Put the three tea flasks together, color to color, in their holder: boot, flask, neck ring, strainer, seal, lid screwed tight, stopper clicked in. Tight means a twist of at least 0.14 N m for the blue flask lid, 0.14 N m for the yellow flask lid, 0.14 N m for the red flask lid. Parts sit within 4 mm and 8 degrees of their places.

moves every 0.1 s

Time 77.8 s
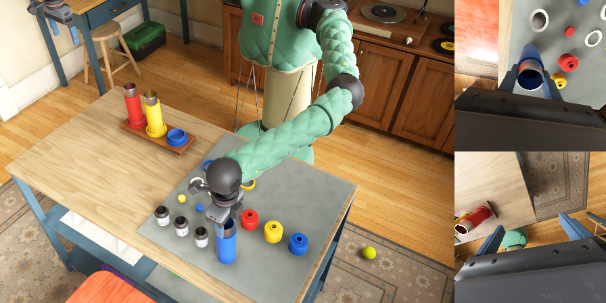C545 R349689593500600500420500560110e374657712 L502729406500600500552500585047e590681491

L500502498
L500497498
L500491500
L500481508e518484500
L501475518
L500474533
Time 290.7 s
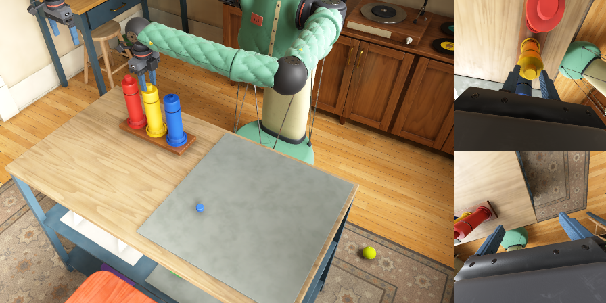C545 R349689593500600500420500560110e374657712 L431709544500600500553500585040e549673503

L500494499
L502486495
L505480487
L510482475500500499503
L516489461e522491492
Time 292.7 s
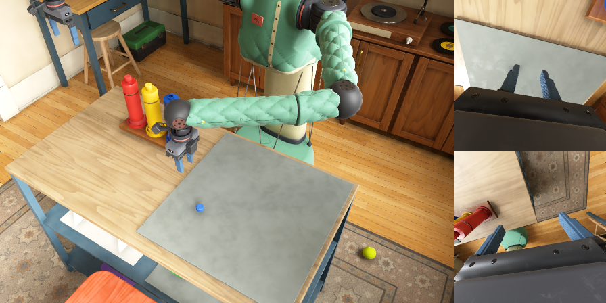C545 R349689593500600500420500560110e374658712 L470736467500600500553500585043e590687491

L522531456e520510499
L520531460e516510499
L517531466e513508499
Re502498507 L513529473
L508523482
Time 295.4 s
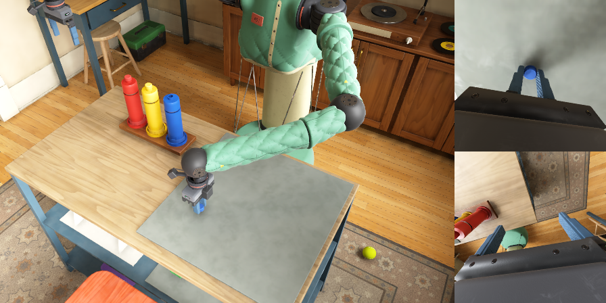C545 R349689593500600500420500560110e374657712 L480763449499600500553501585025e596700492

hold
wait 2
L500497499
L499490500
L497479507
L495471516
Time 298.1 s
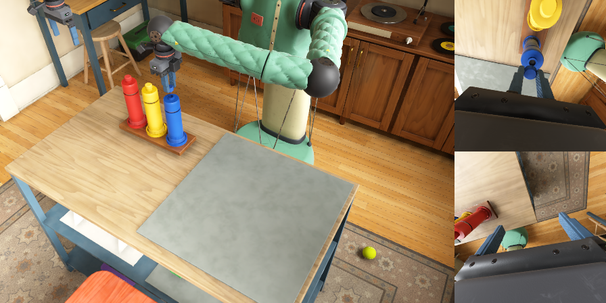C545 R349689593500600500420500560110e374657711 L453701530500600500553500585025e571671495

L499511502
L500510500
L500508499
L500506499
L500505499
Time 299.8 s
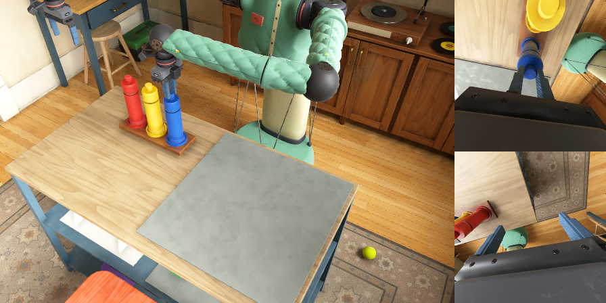C545 R349689594500600500420500560110e374657712 L453709531500600500553500585025e571674495

L500516498
L500514498
L500508498
L500502499
L500501499
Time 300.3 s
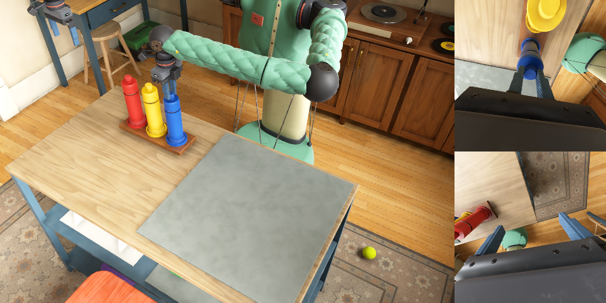C545 R349689593500600500420500560110e374657711 L453709531500600500553500585025e571675495

hold
hold
hold
hold
hold
L500501499500500500515
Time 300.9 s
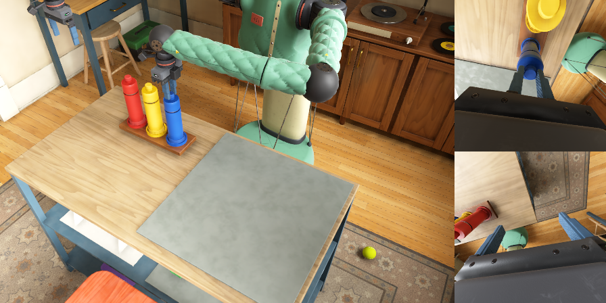C545 R349689593500600500420500560110e374657712 L453709531500600500553500585025e571675495

hold
hold
L500501498
hold
hold
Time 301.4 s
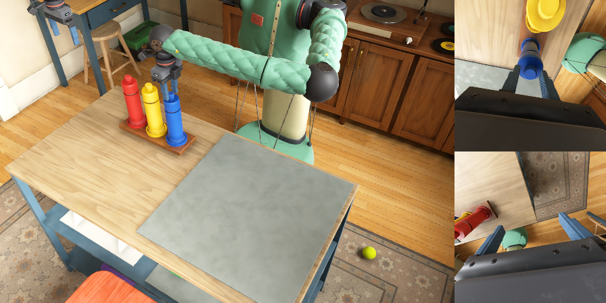C545 R349689594500600500420500560110e374657712 L453709531500600500553500585040e571674495

L500499499
L500494499
L500484498
L500472498
L500464499e499477503
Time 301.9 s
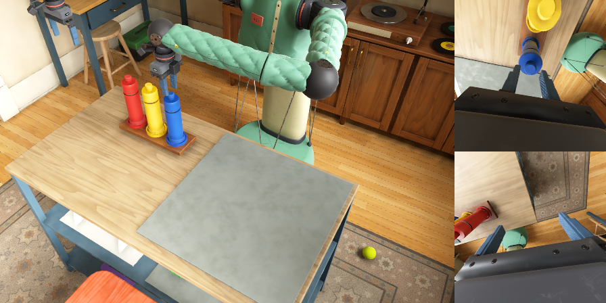C545 R349689593500600500420500560110e374657712 L452704531500600500553500585040e570671495

L500462499e498474504
L500467498e500474504
L500480498e501477504
L500489498e502481503
hold
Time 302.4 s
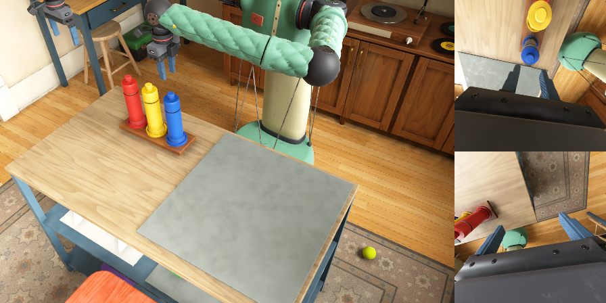C545 R349689594500600500420500560110e374657712 L453687531500600500553500585040e570661497

hold
hold
hold
hold
hold
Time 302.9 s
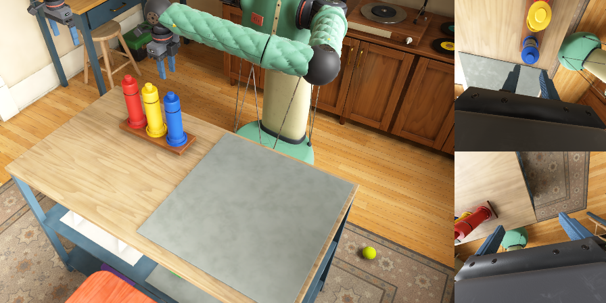C545 R349689593500600500420500560110e374657712 L452687531500600500553500585040e570660497

hold
hold
hold
hold
hold
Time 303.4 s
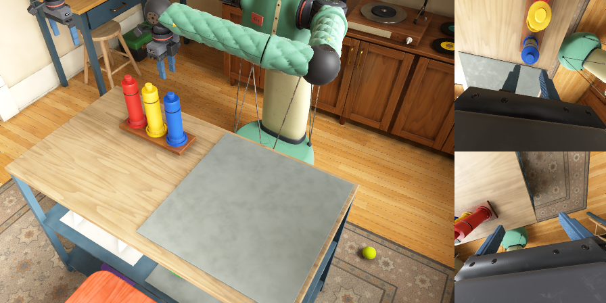C545 R349689593500600500420500560110e374657712 L452687531500600500553500585040e570660497

done
